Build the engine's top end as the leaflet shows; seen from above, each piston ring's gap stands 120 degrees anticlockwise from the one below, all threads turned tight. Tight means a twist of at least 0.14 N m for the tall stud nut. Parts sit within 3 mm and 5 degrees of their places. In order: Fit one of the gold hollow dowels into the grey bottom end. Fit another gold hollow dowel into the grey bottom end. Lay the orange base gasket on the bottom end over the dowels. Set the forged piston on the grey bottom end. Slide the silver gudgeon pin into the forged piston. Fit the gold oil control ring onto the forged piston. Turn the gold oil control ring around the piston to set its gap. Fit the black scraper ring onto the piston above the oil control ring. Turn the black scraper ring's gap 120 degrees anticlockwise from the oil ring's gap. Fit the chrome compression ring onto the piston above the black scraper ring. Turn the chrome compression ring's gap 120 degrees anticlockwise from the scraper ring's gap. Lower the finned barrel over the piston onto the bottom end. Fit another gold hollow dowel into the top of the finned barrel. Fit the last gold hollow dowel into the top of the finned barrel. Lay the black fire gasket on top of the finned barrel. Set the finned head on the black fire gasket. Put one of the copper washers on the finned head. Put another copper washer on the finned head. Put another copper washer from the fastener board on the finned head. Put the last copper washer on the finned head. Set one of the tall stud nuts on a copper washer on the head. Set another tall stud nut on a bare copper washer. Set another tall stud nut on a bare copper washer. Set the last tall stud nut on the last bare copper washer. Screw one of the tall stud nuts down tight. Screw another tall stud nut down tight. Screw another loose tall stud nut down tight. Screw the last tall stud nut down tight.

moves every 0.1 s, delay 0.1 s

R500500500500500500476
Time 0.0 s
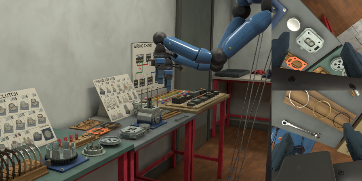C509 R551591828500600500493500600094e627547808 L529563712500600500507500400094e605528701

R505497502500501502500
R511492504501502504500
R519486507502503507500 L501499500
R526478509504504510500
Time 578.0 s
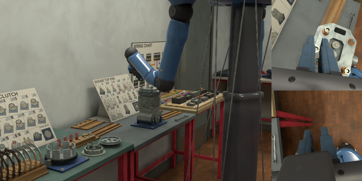C509 R660570788506586551589518458017e647562691 L509567779528572564593497463012e535559682

L547502503501515501500
L536507503501513500500
L521512502501509500500
L508514502501504500500
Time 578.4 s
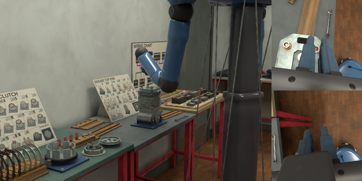C509 R660570788506586551589518458017e647562691 L530568780541571557582499443012e539560682

L501509501
L500503500
hold
hold
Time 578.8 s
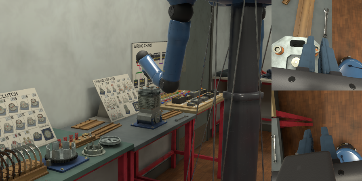C509 R660570788506586551589518458017e647562691 L532572781543571556580500440012e540560681

L500502499
L499505499
L499508500
L500509500
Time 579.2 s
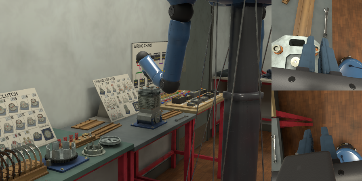C509 R660570788506586551589518458017e647562691 L532574780543571556580500440012e540560680

L500506499
hold
hold
L500500500500500500510
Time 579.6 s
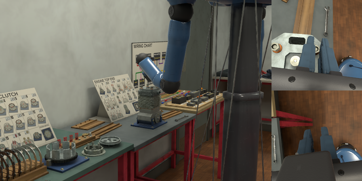C509 R660570788506586551589518458017e647562691 L532576780543571556580500440012e541561680

hold
hold
hold
hold
hold
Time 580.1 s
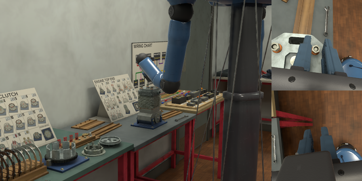C509 R660570788506586551589518458017e647562691 L532576780543571556580500440022e541561680

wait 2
R497503504499495498503 L498492498499498502500
R492506508498488496500 L494484494499495505500
R483507512497482493500 L485484482498490508500
R473508514496476491500 L476487470496486511500
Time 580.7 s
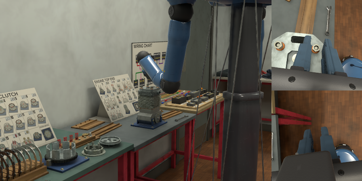C509 R658572790505586550593515466017e647562693 L530572779538573557582502443022e541561679

R462506514495471489500 L470490461496486511500
R453503512495467488500 L467494456496487510500
R448501510495464488500 L465497454496487509500
R446500507496463488500 L465499454496488508500
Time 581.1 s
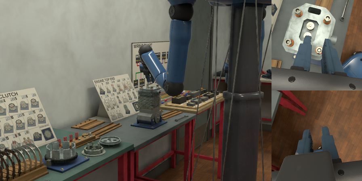C509 R642574796499589545600497508020e649563701 L518568763514580558591513461022e545562670

R446499505496462488500 L466500454496489508500
R447498504496462488500 L466501453495489508500
R447497503497461489500 L466502453495488507500
R447496501497459489500 L466503453495488507500
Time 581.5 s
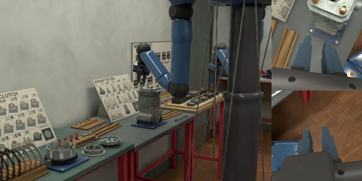C509 R621574798493592538581483556020e645563714 L505568745496583555594521474022e551563660

R447496501498458489500 L466503452495487508500
R447496501500457490500 L466503453494486509500
R447495500502457491500 L470503458493485508500
R447495499503457492500 L475503464494485508500
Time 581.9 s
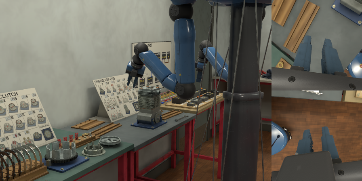C509 R594573799488595528520475595020e636560725 L489569721474586545594532493022e557563655

R447495499502457492500 L482502475495487507500
R447495498502457491500 L489500486495490505500
R447496497501457491500 L495500494497494503500
R448496497499458491500
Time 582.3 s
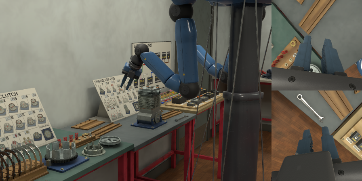C509 R571571798485596522454473585020e624555733 L481569709459586531591541508022e561562653

R448496496498459491500
R449497495498459490500
R450497493497460490500
R450498493496462491500
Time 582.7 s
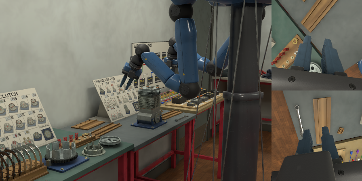C509 R547569796489599511409486539020e608544741 L480569709457585530590542509022e561562653

R450500492497465494500
R452501491498467496500
R459505491498472497500
R469508490499478498500
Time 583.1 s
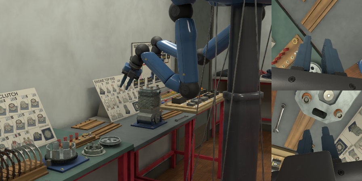C509 R525569792497600502401498485020e590528745 L480570709457585530590542509022e561562653

R482510491499484499500
R493510493499490500500
R499506496500495500500
hold
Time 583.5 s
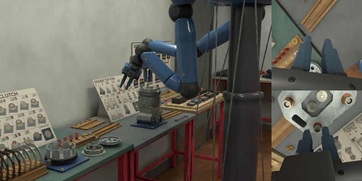C509 R516573788500600500408500461020e583520745 L480570709457585530590542509022e561562653

hold
hold
R500501500500506500500
R500502500500513500500
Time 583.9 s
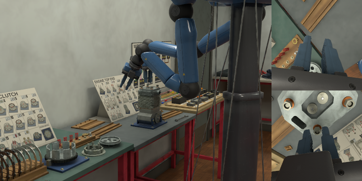C509 R516574787500600500409500459020e583520745 L480570709457585530590542509022e561562653

R500502501500519500500
R500503501500524500500
R500503500500526500500
R500503500500526500500
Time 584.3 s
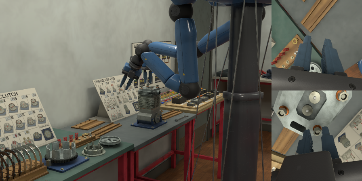C509 R516575788500600500401500485020e583520745 L480570709457585530590542509022e561562653

R499503500500522500500
R499503500500517500500
R500504500500510500500
R501506500500504501480
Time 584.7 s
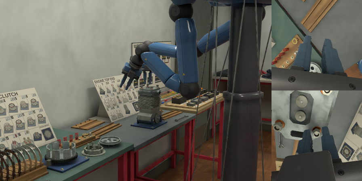C509 R515577788500600500402500519020e583519745 L480570709457585530590542509022e561562653

hold
R500501500
hold
hold
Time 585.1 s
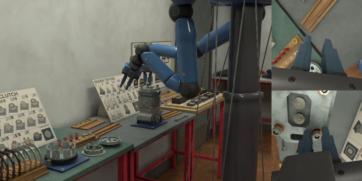C509 R515578788499600500403500523014e583520745 L480570709457585530590542509022e561562653

hold
R500500500500503500500
R500500500500523500500
R500500500500544500500
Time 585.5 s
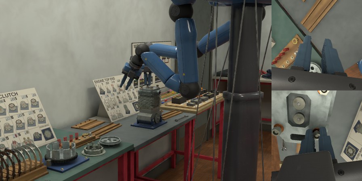C509 R516578788500600500403500525012e583520745 L480570709457585530590542509022e561562653

R500500500500552500500
R500500500500554500500
R500500500500554500500
R499500500500554500500
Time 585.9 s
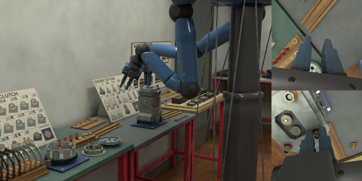C509 R516578788500600500445500584012e584520745 L480570709457585530590542509022e561562653

R499500500500554500500
R499500500500554500500
R499500501499554500500
R499500501500554500500
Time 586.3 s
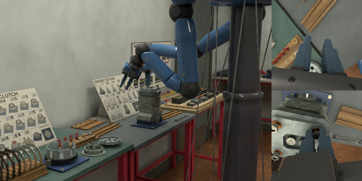C509 R516578788500600500525500597012e583520745 L481569709457585530590542509022e561562653

R499500501500554500500
R499500501500555500500
R500500501500555500500
R500499501500554501500
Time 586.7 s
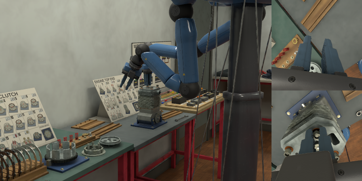C509 R516578788500600500589500546012e583520745 L481569709457585530590542509022e561562653

R500499501500554500500
R500499501500554500500
R500499501501554500500
R500499501501555500500
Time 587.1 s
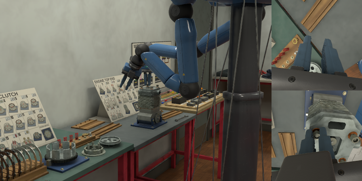C509 R515578787500600499594500466012e583520745 L480570709457585530590542509022e561562653

R500499501500555500500
R500499501500554500500
R500499501501554500500
R501499501500550500500
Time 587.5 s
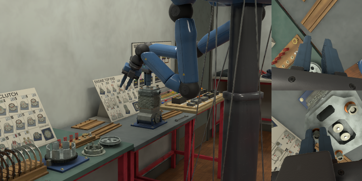C509 R515579788500600499537500407012e583520745 L480570709457585530590542509022e561562653

R501499501500531500500
hold
hold
hold
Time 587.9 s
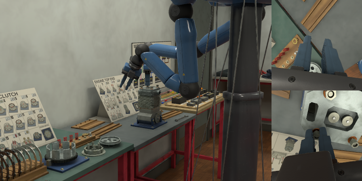C509 R515579788500600500490500400012e583520745 L480570709457585530590542509022e561562653

R501499500500500500510
R501499500500500500509
hold
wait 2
R500500500
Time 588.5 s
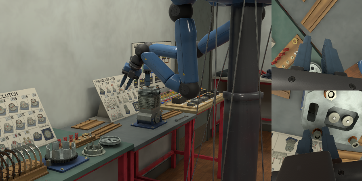C509 R516578788499600500490500401021e584520745 L480570709457585530590542509022e561562653

R500500500500487499500
R500501500500464500500
R500501499500448500500
R500500499501444500500
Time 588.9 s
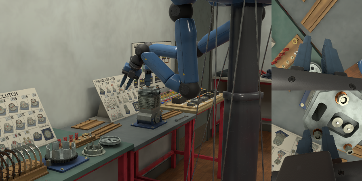C509 R515579788500600500516500401021e583520746 L480570709457585530590542509022e561562653

R500499500500444500500
R501500500500443500500
R500500500500443500500
R500500499500443500500
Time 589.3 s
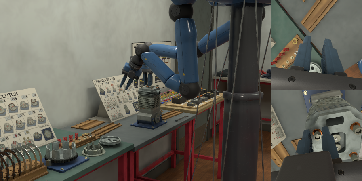C509 R516579788500600500591500458021e583520745 L480570709457585530590542509022e561562653

R500499500500443500500
R500500500500443500500
R500500500500444500500
R501500500500444500500
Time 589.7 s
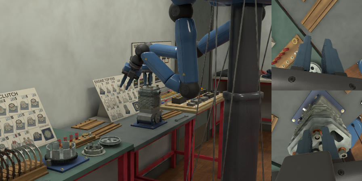C509 R515579788500600500595500532021e583520745 L480570709457585530590542509022e561562653

R501499500500443500500
R500499500500443500500
R500500500500443500500
R500500499500443500500
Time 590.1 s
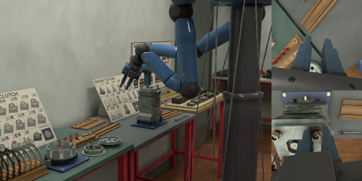C509 R515579788500600500536500593021e583520745 L480570709457585530590542509022e561562653

R500500499500443500500
R500500500500444500500
R500499500501444500500
R500499500501443500500
